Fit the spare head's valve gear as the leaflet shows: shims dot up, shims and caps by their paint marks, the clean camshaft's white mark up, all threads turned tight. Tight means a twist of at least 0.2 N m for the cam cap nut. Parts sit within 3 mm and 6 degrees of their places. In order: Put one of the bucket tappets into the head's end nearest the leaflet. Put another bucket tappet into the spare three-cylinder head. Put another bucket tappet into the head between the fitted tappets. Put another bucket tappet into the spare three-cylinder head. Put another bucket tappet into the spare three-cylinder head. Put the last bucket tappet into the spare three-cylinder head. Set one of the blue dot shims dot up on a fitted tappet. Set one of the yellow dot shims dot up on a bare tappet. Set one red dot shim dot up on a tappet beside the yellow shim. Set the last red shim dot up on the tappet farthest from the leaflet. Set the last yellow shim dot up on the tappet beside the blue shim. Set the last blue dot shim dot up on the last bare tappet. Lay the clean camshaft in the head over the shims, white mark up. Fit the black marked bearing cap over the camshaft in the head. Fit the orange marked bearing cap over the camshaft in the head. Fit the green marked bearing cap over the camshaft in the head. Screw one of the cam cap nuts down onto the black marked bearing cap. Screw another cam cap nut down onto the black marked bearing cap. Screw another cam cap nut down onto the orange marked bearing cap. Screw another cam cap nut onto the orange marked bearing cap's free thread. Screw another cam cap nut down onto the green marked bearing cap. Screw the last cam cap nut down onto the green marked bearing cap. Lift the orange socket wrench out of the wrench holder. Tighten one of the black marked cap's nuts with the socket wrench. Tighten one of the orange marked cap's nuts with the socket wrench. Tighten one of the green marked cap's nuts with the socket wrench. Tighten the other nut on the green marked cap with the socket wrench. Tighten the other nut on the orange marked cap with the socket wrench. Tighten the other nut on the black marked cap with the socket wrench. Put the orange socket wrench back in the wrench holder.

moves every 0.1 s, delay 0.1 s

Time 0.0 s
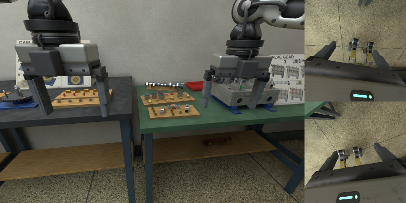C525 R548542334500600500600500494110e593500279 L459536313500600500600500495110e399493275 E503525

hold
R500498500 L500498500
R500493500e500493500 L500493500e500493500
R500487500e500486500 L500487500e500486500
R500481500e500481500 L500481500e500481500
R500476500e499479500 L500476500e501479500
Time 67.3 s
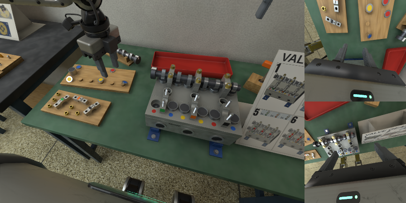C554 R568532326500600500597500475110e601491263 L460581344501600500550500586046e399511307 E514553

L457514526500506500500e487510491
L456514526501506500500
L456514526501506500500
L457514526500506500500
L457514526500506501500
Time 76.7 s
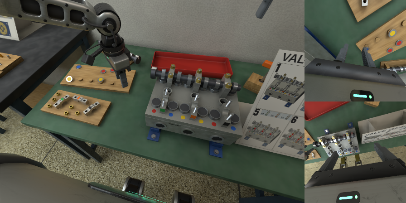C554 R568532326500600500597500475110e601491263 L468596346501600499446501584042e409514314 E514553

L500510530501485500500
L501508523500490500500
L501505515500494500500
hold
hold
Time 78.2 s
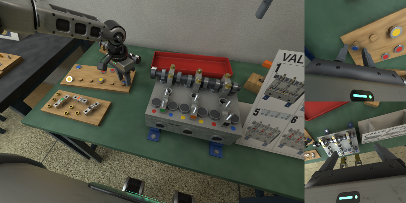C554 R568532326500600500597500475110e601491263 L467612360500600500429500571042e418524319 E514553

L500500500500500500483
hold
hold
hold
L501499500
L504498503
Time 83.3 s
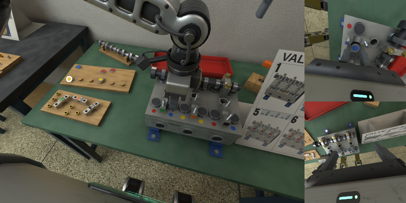C554 R567532326500600500597500475110e600491263 L514584312500600500525500597027e446505320 E514553

L501507499
L500504500
hold
hold
L500501500500500500511
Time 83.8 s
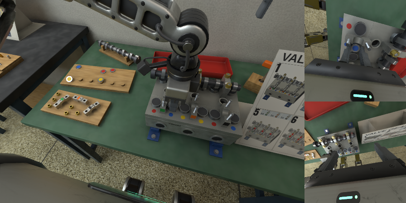C554 R568532326500600500597500475110e600491263 L514587312500600501526499597027e447507321 E514553

hold
hold
hold
L499492500
L499480501
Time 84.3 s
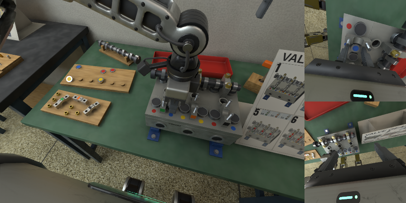C554 R568532326500600500597500475110e600491263 L514587311500600501526499597038e447507321 E514553

L497469502500501500500
L491463503500504500500
L481467507500506500500
L470478512500507501500
L461492515499507501500e460499494
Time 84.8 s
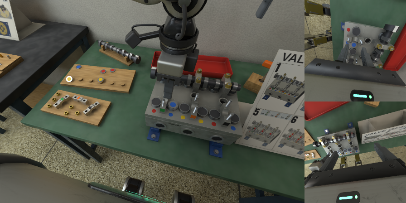C554 R568532326500600500597500475110e600491263 L508571314500600501532499595038e439501319 E514553

L455505517499507500500
L453514519500507500504
L454519520500508501500
L456521521500508501500
L457521523500507500500e465516487
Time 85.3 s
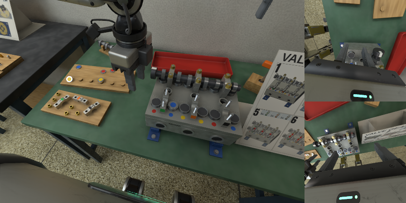C554 R568532326500600500597500475110e601491263 L484576324500600500545500589042e416506315 E514553

L458520526500507500500e469514486
L460520529500508500500e473516487
L462521531500508500500e481514490
L463521533500508501500e485513492
L465519535501508501500e490512495
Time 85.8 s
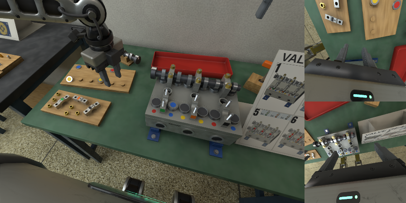C554 R568532326500600500597500475110e601491263 L462587339501600500557500582042e400515308 E514553

L467520536501508500500e495510498
L468520537500508500500e499510501
L468520536500507500500
L472517532501506500500
L479513524501505500500
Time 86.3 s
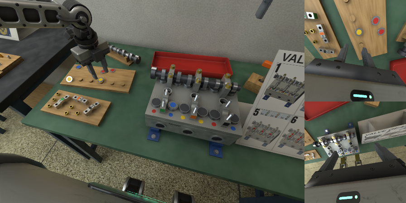C554 R568532326500600500597500475110e601491263 L444598358500600499568500574042e398521307 E514553

L488507515
L496503507
hold
L500499500
L500499500
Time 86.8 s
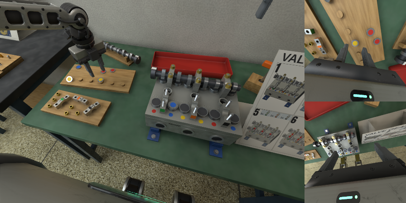C554 R568532326500600500597500475110e601491263 L440601364500600500570500571042e399523309 E514553

hold
L500502500
L500510500500501500500
L500518500
L500519500
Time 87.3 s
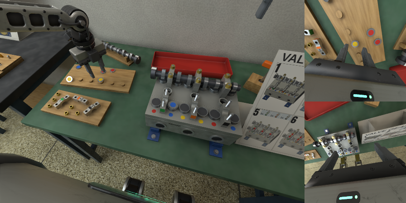C554 R568532326500600500597500475110e601491263 L440604364500600500571500571042e399524309 E514553

L500516500
L500513499
L500511500500500501500
hold
L500502500
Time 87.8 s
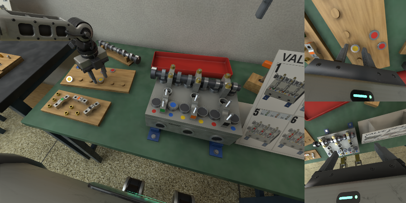C554 R568532326500600500597500475110e601491263 L440611364500600500571500571042e401527310 E514553

hold
L500500500500500500460
L500500500500500500460
L500500500500500500469
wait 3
L501486499500499500500
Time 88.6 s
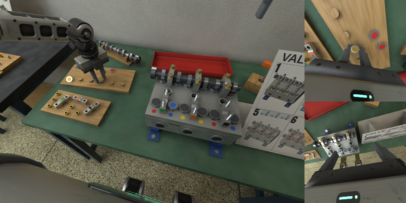C554 R568532326500600500597500475110e601491263 L440611364499600500571500571027e401528310 E514553

L503472496500498500500
L510463487500496500500e492481492
L518462476500495500500
L525467467499494500500
L530475463499494499500
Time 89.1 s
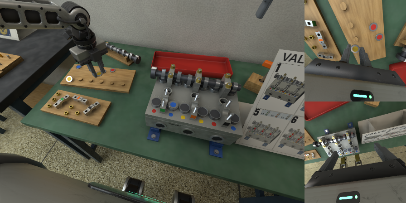C554 R568532326500600500597500475110e600491263 L444597358499600501567500574027e397521307 E514553

L535480464499494500500
L539481467500493500500
L542481470500493500500e516487510
L543481473499494500500e523483513
L545482475499494499500
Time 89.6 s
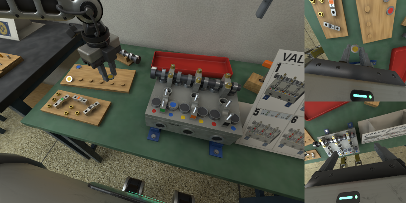C554 R567532326500600500597500475110e600491263 L463585340500600501557500582027e400515308 E514553

L546482476500494499500
L546481476500494500500
L546481478500493500500
L547481479499493499500e541483510
L547482479499494499500e543482507
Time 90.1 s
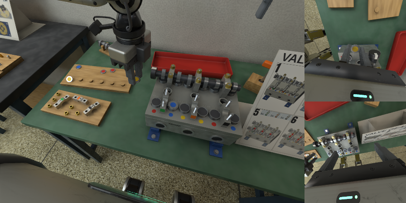C554 R567532326500600500597500475110e600491263 L488575327499600500547500588027e418506316 E514553

L548483479500494500500
L549484479500494500500
L549487479500494499500
L548492479500494499500
L547499480500494499500
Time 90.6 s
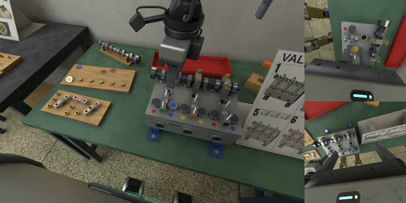C554 R567533326500600500597500475110e600491263 L514566315499600500537501593027e443499318 E514553

L544507481500494500500e546499493
L534518485500494500500
L523526491500496499500
L511529496500498499500
L503526499
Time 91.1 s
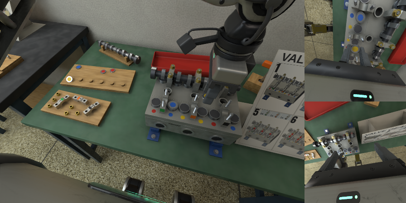C554 R567532326500600500597500475110e600491263 L534572306500600500527500596027e464501316 E514553

L500515500500499500500
hold
L500500500
hold
L500501500
L499510500501500500500
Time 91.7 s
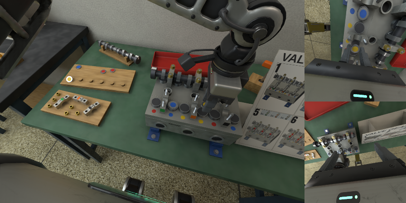C554 R567532326500600500597500475110e601491263 L535580306500600499526501597027e466504316 E514553

L499520500501500501500
L499520500
L500513500
L500506500
hold
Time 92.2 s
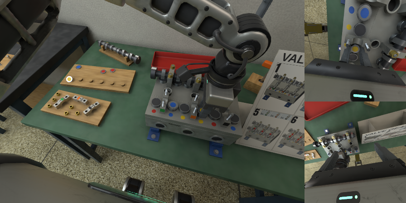C554 R568532326500600500597500475110e601491263 L535587306499600500526500597027e468507317 E514553

hold
L500501500501500500511
hold
hold
hold
L500492500
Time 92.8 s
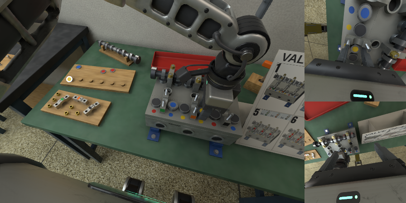C554 R568532326500600500597500475110e601491263 L534587306499600501526499597038e468507317 E514553

L499478500
L495467503
L490462507
L480465512
L468473518
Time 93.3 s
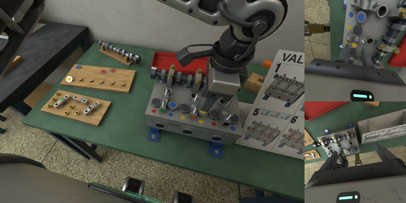C554 R568532326500600500597500475110e601491263 L532575307499600501525499597038e464502316 E514553

L459484523499500500500e456492503
L455494527e453497503
L453502528
L452507529
L453510530500500500504
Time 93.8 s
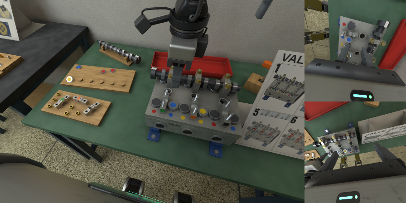C554 R567533326500600500597500475110e601491263 L511568320500600501526500597038e440499318 E514553

L455510531
L456510533
L457510536e470509493
L459509537
L461509539
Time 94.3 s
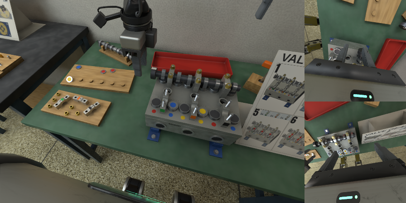C554 R568533326500600500597500475110e601491263 L487573337500600500526500597042e419505316 E514553

L462510540
L464510541
L466510543
L467512543
L468517542
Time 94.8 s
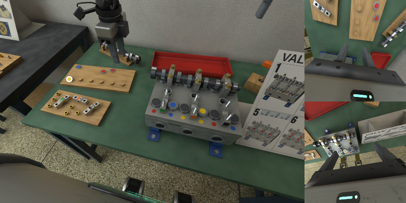C554 R568532326500600500597500475110e601491263 L467578360500600500525500597042e411512314 E514553

L470523540
L475531535
L480539528
L487540519e513521508
L494534510e510515505
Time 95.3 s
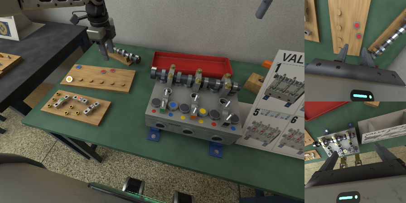C554 R568532326500600500597500475110e601491263 L451592379500600500525500597042e416522318 E514553

L499523504
hold
L501502500
hold
hold
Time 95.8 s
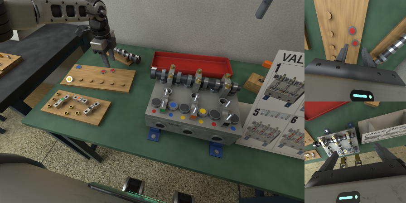C554 R567532326500600500597500475110e601491263 L450603382500600500526500597042e419527320 E514553

L501510500
L501519500
L501520500499500500500
L501515501
L500513500
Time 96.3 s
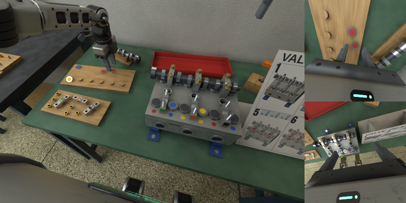C554 R568532326500600500597500475110e601491263 L450609382500600500525500597042e420530320 E514553

L500511500
L500506500
hold
hold
L500500500500500500460
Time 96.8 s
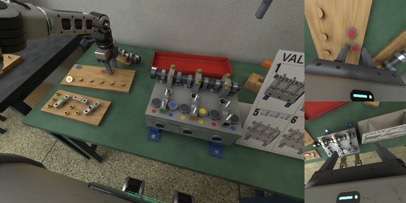C554 R568532326500600500597500475110e601491263 L450613382500600500526500597042e421533321 E514553

L500500500500500500460
L500500500500500500472
hold
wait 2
L500487500
L501472499
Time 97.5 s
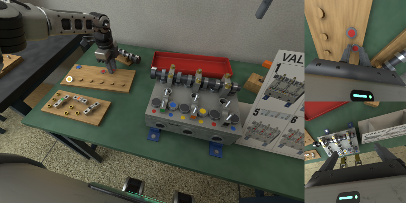C554 R568532326500600500597500475110e601491263 L450613382500600500526500597026e421533321 E514553

L504458496
L507452490
L513452484
L518456478e490472492
L524462472
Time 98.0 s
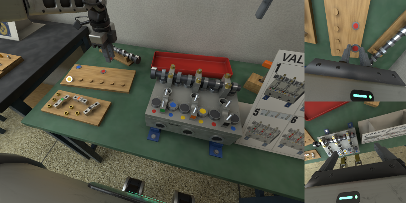C554 R568532326500600500597500475110e601491263 L453592378500600500526500597026e416521318 E514553

L527468467
L530476464
L532481462
L534486461
L535488461
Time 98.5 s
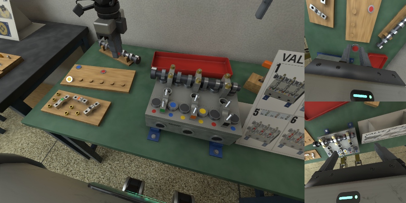C554 R568533326500600500597500475110e601491263 L468576360500600500525500597026e413511315 E514553

L536489462e512487501
L538489463e517485502
L539489464e522487504
L540489465e525488504
L541489467500500499500e529488504
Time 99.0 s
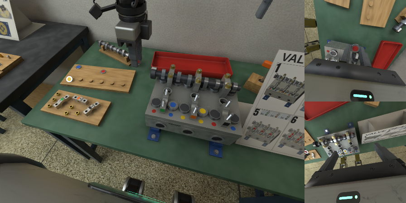C554 R568532326500600500597500475110e600491263 L488570339499600500525500597026e421504316 E514553

L542489469e533488503
L543489470e537488502
L544489471
L545490473
L546491474
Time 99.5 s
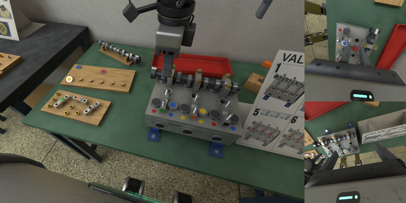C554 R567532326500600500597500475110e600491263 L511564322500600500525500597026e440498317 E514553

L547495474
L546499474
L542508477e542502491
L536516480e537506492
L526527485e529512495
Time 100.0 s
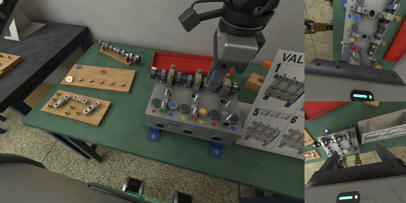C554 R567532326500600500597500475110e600491263 L535563309500600500525500597026e464496314 E514553

L517533491
L509532496
L503526499
L500515500
hold
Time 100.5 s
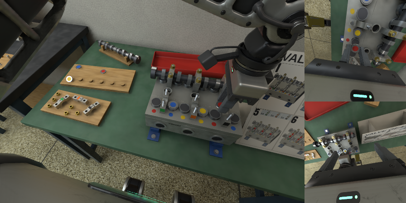C554 R568532326500600500597500475110e600491263 L544578304500600500525500597026e474503313 E514553

hold
hold
L500500500
L500502500
L500511500
L500520500500501501500
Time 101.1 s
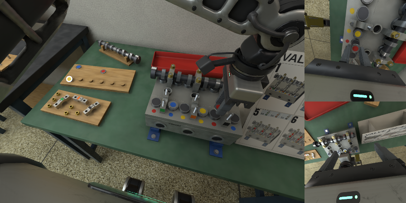C554 R567532326500600500597500475110e600491263 L544580304500600500525500597026e475504313 E514553

L500519500
L501513500
L500506500
hold
hold
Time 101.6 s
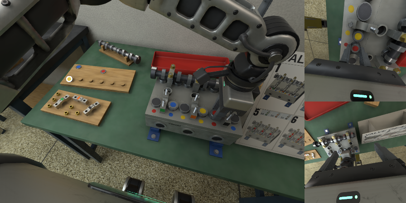C554 R568532326500600500597500475110e600491263 L544587304500600500526500596026e476508314 E514553

L500500500500499500512
hold
L500501500500500500500
hold
L500498500
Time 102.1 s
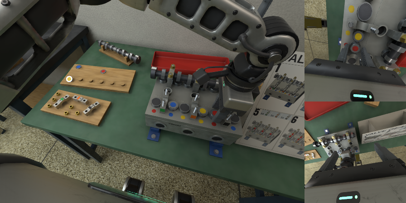C554 R568532326500600500597500475110e600491263 L544587304499600500526500597038e476508314 E514553

L500486500
L499474501
L493466503
L486464506
L476469512
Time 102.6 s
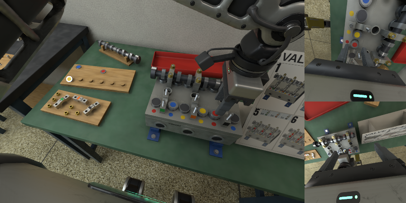C554 R567532326500600500597500475110e600491263 L542576305500600500526500597038e473504313 E514553

L466477517e464484505
L458486521
L454494522
L453501523
L453505523
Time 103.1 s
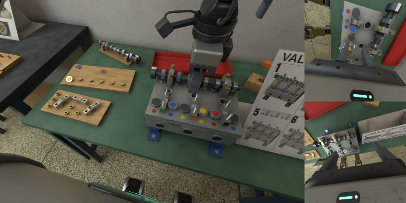C554 R568532326500600500597500475110e601491263 L521567315500600500526500597038e453497316 E514553

L453507524
L454508525500500501504e457506499
L455508527e459506496
L456508527500500500500e461509494
L456508528e463511493
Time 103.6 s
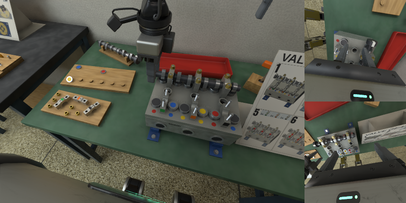C554 R567532326500600500597500475110e601491263 L496571329500600500526500597042e429501317 E514553

L457508530e467510492
L458508532
L459508533
L460508534
L461508535
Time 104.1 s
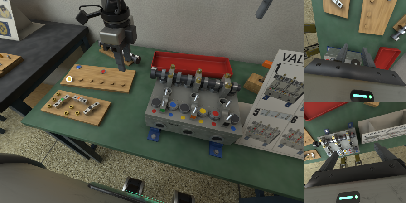C554 R568532326500600500597500475110e601491263 L473575345500600500526500597042e411507313 E514553

L462508536
L463510537
L464512537
L465515536e502507503
L467520534e505511506
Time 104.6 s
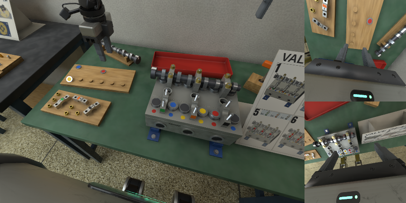C554 R568532326500600500597500475110e601491263 L453581365500600499526501597042e406513312 E514553

L470525532e507515507
L475534526
L481539520
L489535512
L495526506
